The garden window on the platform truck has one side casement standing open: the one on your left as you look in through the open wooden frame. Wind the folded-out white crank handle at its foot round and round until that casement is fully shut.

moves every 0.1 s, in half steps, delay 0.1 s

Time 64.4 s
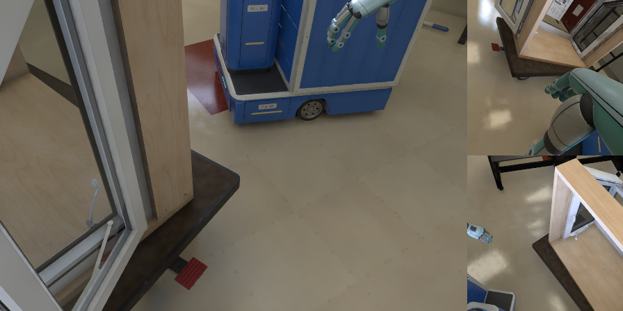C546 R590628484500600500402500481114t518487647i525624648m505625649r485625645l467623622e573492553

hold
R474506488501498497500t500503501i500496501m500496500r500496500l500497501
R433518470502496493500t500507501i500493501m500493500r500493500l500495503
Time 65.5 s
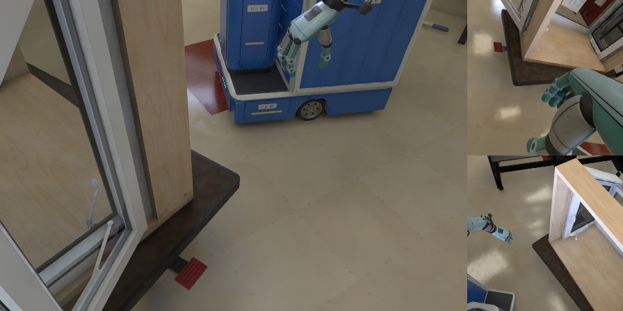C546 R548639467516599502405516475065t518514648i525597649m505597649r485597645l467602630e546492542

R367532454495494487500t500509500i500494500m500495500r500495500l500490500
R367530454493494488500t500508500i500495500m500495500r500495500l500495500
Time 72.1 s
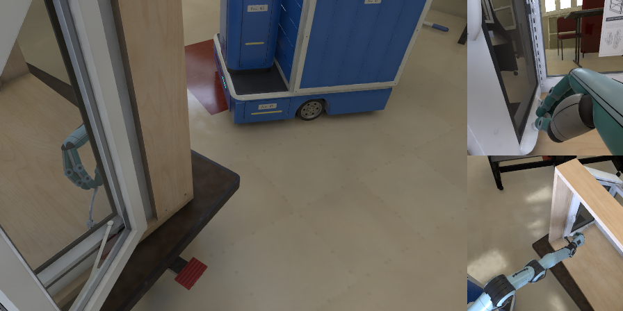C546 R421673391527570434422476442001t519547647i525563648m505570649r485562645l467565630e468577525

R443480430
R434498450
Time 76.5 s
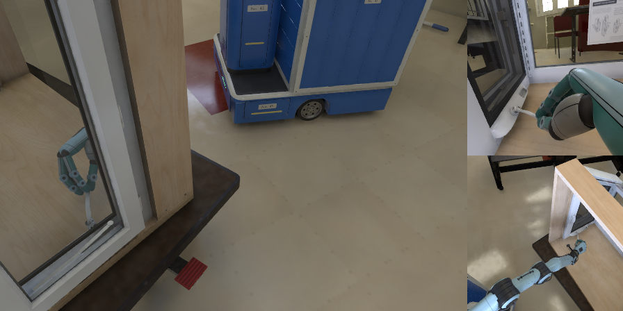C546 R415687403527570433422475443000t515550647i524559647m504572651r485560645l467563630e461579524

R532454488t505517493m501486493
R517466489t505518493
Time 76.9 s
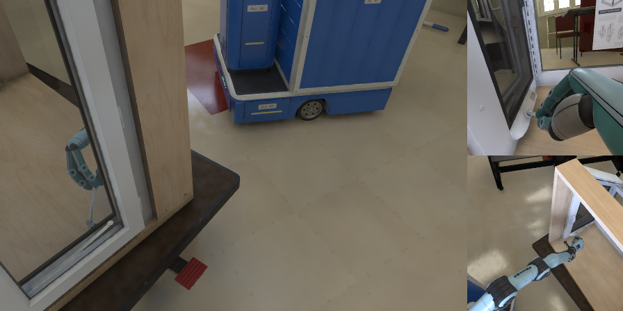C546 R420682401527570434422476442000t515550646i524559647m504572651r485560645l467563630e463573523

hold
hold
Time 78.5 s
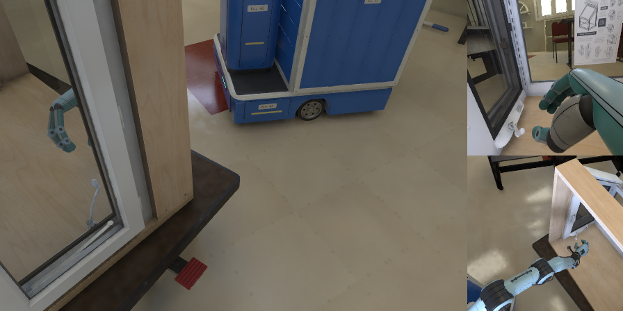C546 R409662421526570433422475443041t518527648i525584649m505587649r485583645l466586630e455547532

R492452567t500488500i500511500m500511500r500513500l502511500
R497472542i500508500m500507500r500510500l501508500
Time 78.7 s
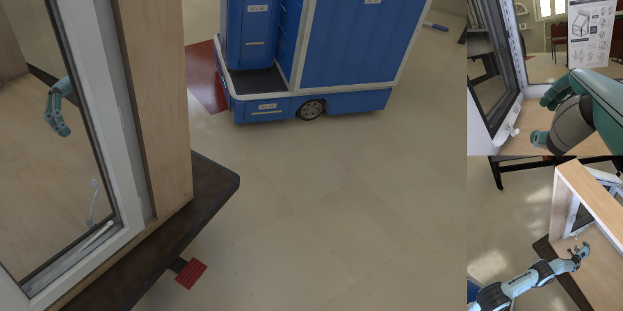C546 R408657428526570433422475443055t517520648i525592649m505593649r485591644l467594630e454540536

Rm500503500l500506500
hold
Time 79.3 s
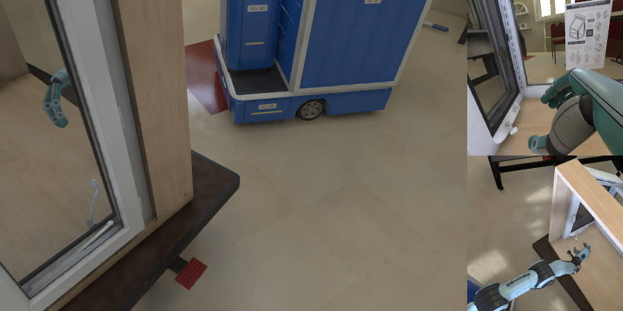C546 R408656430527570434422476442063t518515648i525596649m505596649r485597645l467600630e453537537

hold
hold
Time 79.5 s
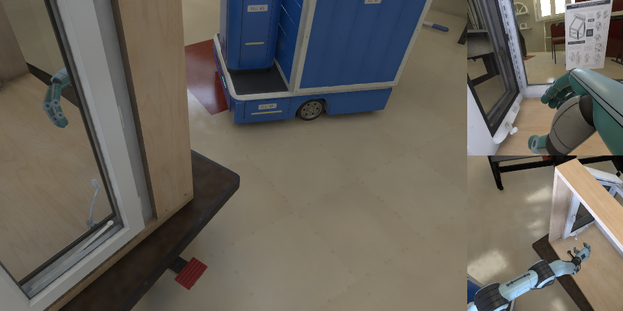C546 R408656430527570434422476442063t518515648i525596649m505596649r485597645l467600630e453537537

hold
hold
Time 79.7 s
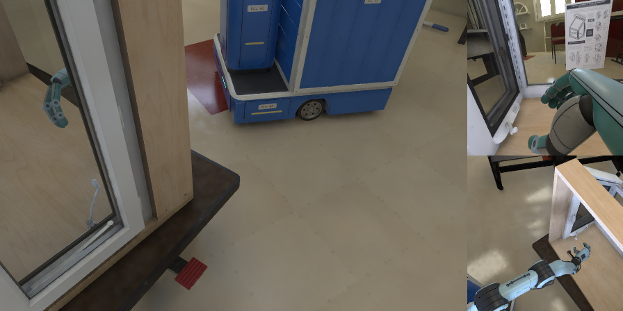C546 R408656430527570434422476442063t518515648i525596649m505596649r485597645l467600630e453537537

done
